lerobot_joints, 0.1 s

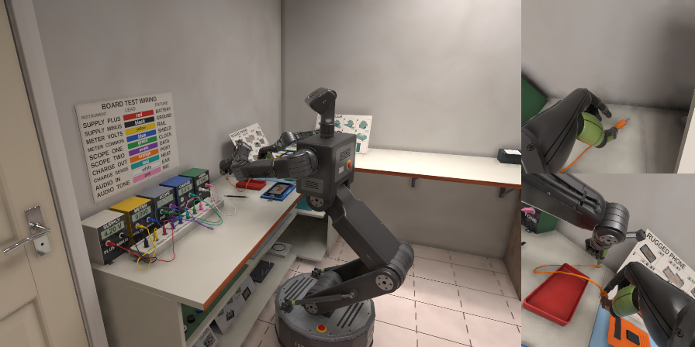R joints 82 52 -81 132 38 -73 73, 471 -117 114, 29 10 -95, 93 22 30, 1, tips 14 36 124, 16 58 125, 7 45 64, -10 43 56, -21 42 51. L joints 75 1 -73 61 28 -80 108, 670 -34 47, 29 -33 -90, -75 -66 0, 11, tips 15 -29 124, 15 -64 125, 6 -44 74, -10 -40 66, -22 -39 59. Torso joints 289. Base. Camera -597 1331 665, 57 -76 -32, -81 -59 -2
{"right_j1.pos": 82.4, "right_j2.pos": 52.1, "right_j3.pos": -81.1, "right_j4.pos": 132.5, "right_j5.pos": 37.8, "right_j6.pos": -72.9, "right_j7.pos": 72.8, "right_grip.pos": 1, "right_thumb_x.pos": 13.9, "right_thumb_y.pos": 35.7, "right_thumb_z.pos": 123.8, "right_index_x.pos": 15.8, "right_index_y.pos": 58.3, "right_index_z.pos": 125.3, "right_middle_x.pos": 6.7, "right_middle_y.pos": 44.7, "right_middle_z.pos": 63.6, "right_ring_x.pos": -9.8, "right_ring_y.pos": 42.7, "right_ring_z.pos": 56.5, "right_little_x.pos": -21.5, "right_little_y.pos": 41.7, "right_little_z.pos": 51.4, "left_j1.pos": 75.1, "left_j2.pos": 0.9, "left_j3.pos": -73.3, "left_j4.pos": 60.9, "left_j5.pos": 27.9, "left_j6.pos": -79.6, "left_j7.pos": 108.1, "left_grip.pos": 11, "left_thumb_x.pos": 15.2, "left_thumb_y.pos": -28.5, "left_thumb_z.pos": 124.1, "left_index_x.pos": 15.5, "left_index_y.pos": -64.3, "left_index_z.pos": 125.1, "left_middle_x.pos": 6.3, "left_middle_y.pos": -43.8, "left_middle_z.pos": 74.2, "left_ring_x.pos": -10.0, "left_ring_y.pos": -39.9, "left_ring_z.pos": 66.2, "left_little_x.pos": -21.7, "left_little_y.pos": -39.4, "left_little_z.pos": 59.5, "t1.pos": 288.5, "forward.pos": 0.0, "left.pos": 0.0, "turn_left.pos": 0.0}

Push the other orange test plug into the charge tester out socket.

{"right_j1.pos": 82.6, "right_j2.pos": 52.0, "right_j3.pos": -81.1, "right_j4.pos": 132.5, "right_j5.pos": 38.0, "right_j6.pos": -73.0, "right_j7.pos": 72.7, "right_grip.pos": 0, "right_thumb_x.pos": 15.0, "right_thumb_y.pos": 42.1, "right_thumb_z.pos": 121.8, "right_index_x.pos": 16.8, "right_index_y.pos": 51.4, "right_index_z.pos": 123.2, "right_middle_x.pos": 5.8, "right_middle_y.pos": 44.8, "right_middle_z.pos": 63.4, "right_ring_x.pos": -9.9, "right_ring_y.pos": 42.8, "right_ring_z.pos": 56.1, "right_little_x.pos": -21.2, "right_little_y.pos": 41.6, "right_little_z.pos": 51.4, "left_j1.pos": 76.1, "left_j2.pos": -2.9, "left_j3.pos": -75.7, "left_j4.pos": 53.5, "left_j5.pos": 29.0, "left_j6.pos": -76.3, "left_j7.pos": 109.8, "left_grip.pos": 11, "left_thumb_x.pos": 14.9, "left_thumb_y.pos": -29.3, "left_thumb_z.pos": 123.7, "left_index_x.pos": 15.3, "left_index_y.pos": -64.6, "left_index_z.pos": 124.8, "left_middle_x.pos": 6.2, "left_middle_y.pos": -43.8, "left_middle_z.pos": 73.8, "left_ring_x.pos": -10.0, "left_ring_y.pos": -40.0, "left_ring_z.pos": 65.6, "left_little_x.pos": -21.3, "left_little_y.pos": -39.5, "left_little_z.pos": 59.4, "t1.pos": 287.9, "forward.pos": 0.0, "left.pos": 0.2, "turn_left.pos": 0.0}
